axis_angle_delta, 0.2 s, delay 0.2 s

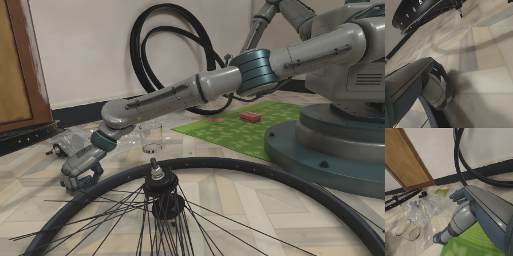R 541 -211 177, 46 74 -49, 84 -54 -1, 93, tips 15 -10 122, 21 103 119, 4 105 123, -13 105 119, -28 102 98. L 765 325 -3, 5 0 -100, -77 -64 -4, 0, tips 17 -38 104, 20 -52 102, 7 -34 79, -8 -30 71, -17 -31 64. Camera 388 819 344, 16 -94 -31, -99 -16 -2

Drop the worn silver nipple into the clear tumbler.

right position: 0.0 0.0 0.0
left position: 0.1 -1.2 -0.1; rotation: -0.70 -0.62 -0.36 1.3; thumb: 0.0 -0.2 -0.1; index: 0.0 0.2 -0.1; middle: 0.0 0.0 0.0; ring: 0.0 0.0 -0.2; little: 0.0 0.0 0.1
